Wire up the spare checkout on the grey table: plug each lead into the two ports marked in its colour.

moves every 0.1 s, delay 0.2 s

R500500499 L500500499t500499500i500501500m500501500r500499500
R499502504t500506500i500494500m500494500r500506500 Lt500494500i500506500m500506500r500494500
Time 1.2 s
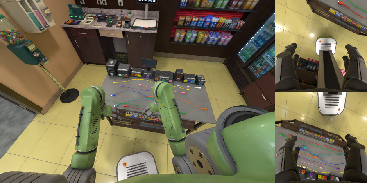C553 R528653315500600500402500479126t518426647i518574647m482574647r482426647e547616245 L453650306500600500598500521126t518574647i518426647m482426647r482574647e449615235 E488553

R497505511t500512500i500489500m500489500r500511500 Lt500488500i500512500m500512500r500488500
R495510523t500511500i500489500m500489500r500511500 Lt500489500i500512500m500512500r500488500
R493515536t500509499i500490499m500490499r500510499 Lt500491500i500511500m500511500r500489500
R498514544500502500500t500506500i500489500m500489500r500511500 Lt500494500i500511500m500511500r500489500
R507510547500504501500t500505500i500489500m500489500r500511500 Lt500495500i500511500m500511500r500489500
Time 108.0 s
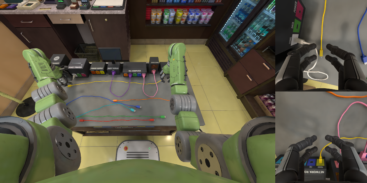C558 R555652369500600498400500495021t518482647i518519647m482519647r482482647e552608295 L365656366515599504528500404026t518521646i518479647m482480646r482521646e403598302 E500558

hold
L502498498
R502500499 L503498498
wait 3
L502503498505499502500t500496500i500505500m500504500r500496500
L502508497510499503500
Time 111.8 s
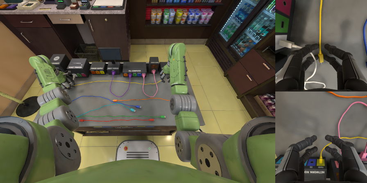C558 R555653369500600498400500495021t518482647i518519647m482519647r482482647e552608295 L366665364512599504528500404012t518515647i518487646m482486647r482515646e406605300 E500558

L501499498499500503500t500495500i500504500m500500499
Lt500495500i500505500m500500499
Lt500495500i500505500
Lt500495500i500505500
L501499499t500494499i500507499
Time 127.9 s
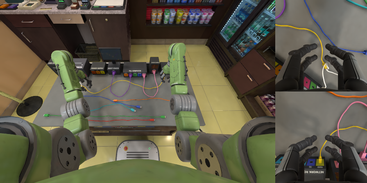C558 R555653369500600498400500495021t518482647i518519647m482519647r482482647e551608295 L404655352509599491429501429021t519519647i518482646m482482647r482518646e429611289 E500558

L502499498499501500500
hold
L501499499500501500500
hold
hold
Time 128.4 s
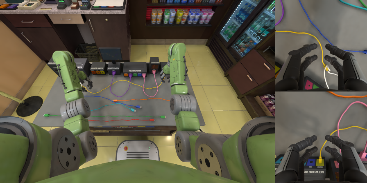C558 R555653369500600498400500495021t518482647i518519647m482519647r482482647e551608295 L405655351509599489426500433021t519519647i518482646m482482647r482518646e429610289 E500558

hold
L500506499500494500500
L499514499500490500500e498509500
L498520499500489500500e498510498
Re500499502 L499521500500491500500e499511499
L500516500
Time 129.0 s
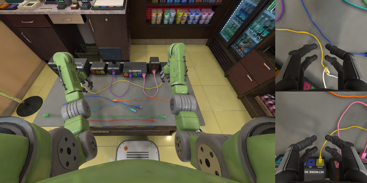C558 R555653369500600498400500495021t518482647i518519647m482519647r482482647e551608295 L405658351510599490430500428021t519519647i518482646m482482647r482518646e429612288 E500558

L500509499501498500500
L500503499
hold
hold
Lm500499500
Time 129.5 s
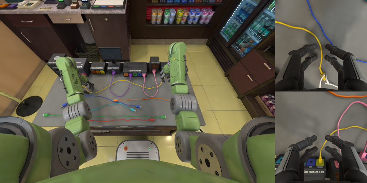C558 R555652369500600498400500495021t518482647i518519647m482519647r482482647e551607295 L404664351511599491437500423021t519519647i518482646m482482647r482518646e429615287 E500558

Lt500497500i500502500m500503500r500498500
Lt500495500i500504500m500505500r500496500
Lt500495500i500504500
Lt500495500i500504500m500505500r500496500
Lt500495500i500504500m500505500r500496500
Lt500495500i500504500m500505500r500496500
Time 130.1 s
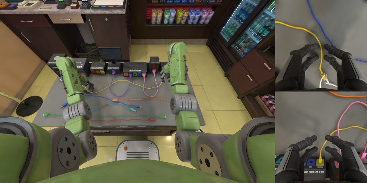C558 R555652369500600498400500495021t518482647i518519647m482519647r482482647e551607295 L404664352511599492437501423013t519514647i518485646m482486647r482515646e429615288 E500558

Lt500495500i500505500m500505500r500496500
Lt500495500i500505500m500505500r500496500
Lt500496500i500505500m500505500r500496500
Lt500495500i500505500m500505500r500495500
Lt500495500i500505500m500505500r500495500
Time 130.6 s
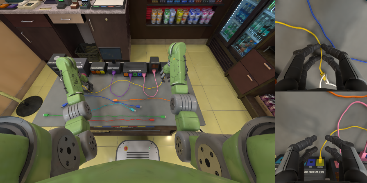C558 R555652369500600498400500495021t518482647i518519647m482519647r482482647e551607295 L404664352511599492437501423000t519506647i518491647m482493647r482509646e429615288 E500558

Lt500495500i500506500m500506500r500494500
Li500508499m500506499r500493499
Lr500492498
Lt500488494i500516492m500515492r500485493
Lt500477487i500531481m500530481r500471482
Lt500468478i500543467m500543467r500459468
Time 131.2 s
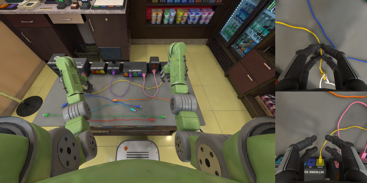C558 R555652369500600498400500495021t518482647i518519647m482519647r482482647e551607295 L404664352511599492437501423000t519505649i518493649m482494649r482507648e429615288 E500558

Lt500466475i500546462m500545462r500456464
Lt500467476m500545463
hold
Li500546463
hold
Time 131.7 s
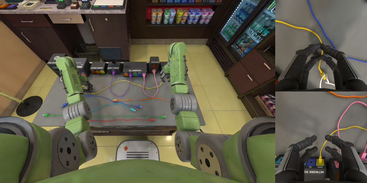C558 R555652369500600498400500495021t518482647i518519647m482519647r482482647e551607295 L404664352511599492437501423000t519502647i518493648m482496648r482506647e429615288 E500558

hold
L501499498499501500500
L503497498499503500500
L508495497500507500500
L513494496500511500500
L517496495500514500500e509493497
L519498497500516500500
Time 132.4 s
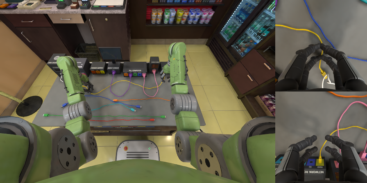C558 R555652369500600498400500495021t518482647i518519647m482519647r482482647e552607295 L406663351510599490431500427000t519502647i518493648m482496648r482506647e430614287 E500558

L520499499500518500500
L520500501500518500500
L520498504500518500500
L520500506500517500500
L519501507500516500500
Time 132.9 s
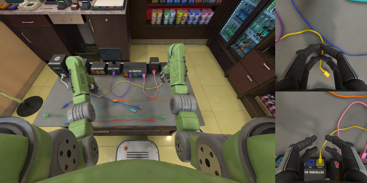C558 R555653369500600498400500495021t518482647i518519647m482519647r482482647e551608295 L416664351507599488413500451000t519502647i518493648m482496648r482506647e435614286 E500558

L516502506500514500500
L511502504500509500500
L506502502500504500500
hold
hold
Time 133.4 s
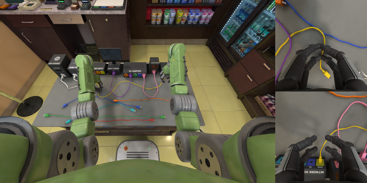C558 R555653369500600498400500495021t518482647i518519647m482519647r482482647e551608295 L423665354503599486404499472000t519502647i518493648m482496648r482506647e439613288 E500558

hold
hold
hold
hold
hold
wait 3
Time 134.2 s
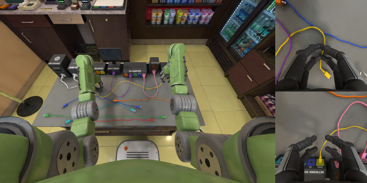C558 R555653369500600498400500495021t518482647i518519647m482519647r482482647e551608295 L424665354504599486404499473000t519502647i518493648m482496648r482506647e439613288 E500558

hold
hold
hold
hold
hold
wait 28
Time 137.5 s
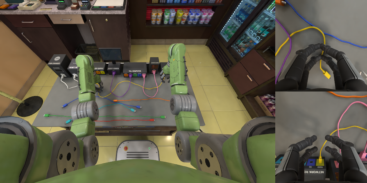C558 R555653369500600498400500495021t518482647i518519647m482519647r482482647e551608295 L424665354504599486404499473000t519502647i518493648m482496648r482506647e439613288 E500558

hold
hold
hold
hold
hold
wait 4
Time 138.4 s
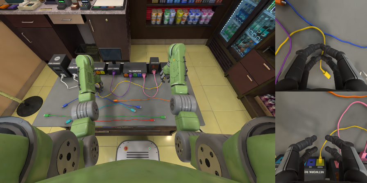C558 R555653369500600498400500495021t518482647i518519647m482519647r482482647e551608295 L424665354504599486404499473000t519502647i518493648m482496647r482506647e439613288 E500558

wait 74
Lt500471480i500542468m500540468r500460469
Lt500488490i500523484m500521485r500478485
Lt500509498i500498496m500496497r500503497
Lt500516499i500488498m500486499r500512499
Lt500513501i500488501m500484501r500514501
Lm500487501
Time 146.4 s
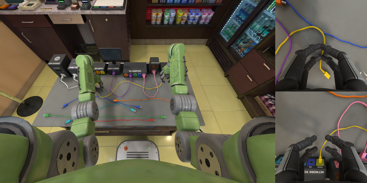C558 R555653369500600498400500495021t518482647i518519647m482519647r482482647e551608295 L424665354504599486404499473000t519505646i518494646m482495646r482506646e439613288 E500558

Lm500495501r500505501
Li500498500r500501500
Lm500501500
hold
L500498499
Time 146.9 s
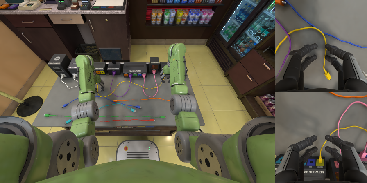C558 R555653369500600498400500495021t518482647i518519647m482519647r482482647e551608295 L424665354504599486404499473020t519518647i518482647m482481647r482519647e439613288 E500558

L500496499
L500494499
L500492498
L499488498501498500500
L498485499502494500500
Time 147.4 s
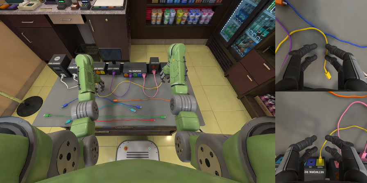C558 R555653369500600498400500495021t518482647i518519647m482519647r482482647e551608295 L424664354503599486404499473021t519518647i518482647m482481647r482519647e439613288 E500558

L496484504502488500500
L495488509502484501500
L494492514503482501500
L495495516503481501500
L495495517503480502500
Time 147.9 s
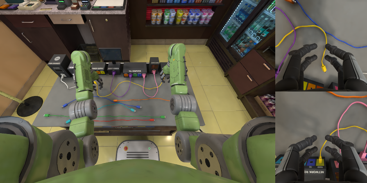C558 R555653369500600498400500495021t518482647i518519647m482519647r482482647e551608295 L422658356505599489409500458021t519518647i518482647m482481647r482519647e438610289 E500558

L494496517503480503500
L494497517503481502500
L494498517503481502500
L495499515503484502500
L497499510502489502500
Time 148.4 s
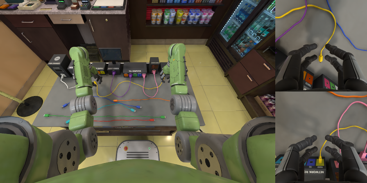C558 R555653369500600498400500495021t518482647i518519647m482519647r482482647e551608295 L419656365504600495429500430021t519518647i518482647m482481647r482519647e436612295 E500558

L498499505501493501500
L499498502501496501500
hold
hold
hold
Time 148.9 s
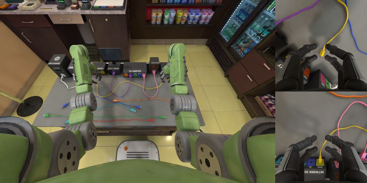C558 R555653369500600498400500495021t518482647i518519647m482519647r482482647e551608295 L417656371502600499444500417021t519518647i518482647m482481647r482519647e435612299 E500558

hold
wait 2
L498500497503502497500t500498499i500502499m500502499r500498499
L496501496505505494500t500492497i500511496m500510496r500489496
L494503494507507491500t500498499i500502499m500502499r500498499
L492503493508508489500t500493498i500510497m500510497r500490497
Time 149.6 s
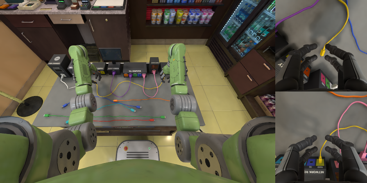C558 R555653369500600498400500495021t518482647i518519647m482519647r482482647e551608295 L416656370505600501442504419019t519517646i518483646m482482646r482518646e434613298 E500558

L491504493508509488500t500503501i500496502m500497502r500504502
L491503494508510488500t500498500i500503500m500503500r500497500
L492505494508510487500t500504502i500494503m500495503r500505503
L492507494507510487500
L493509495505508490500t500503501i500496501r500504501
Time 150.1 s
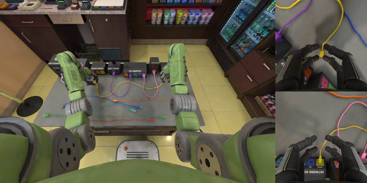C558 R555653369500600498400500495021t518482647i518519647m482519647r482482647e551608295 L413658368525596512433527431009t519513645i518488645m482488645r482512645e428617293 E500558

L495511496504506493500m500498500
L498511497
L500507498501501499500
hold
hold
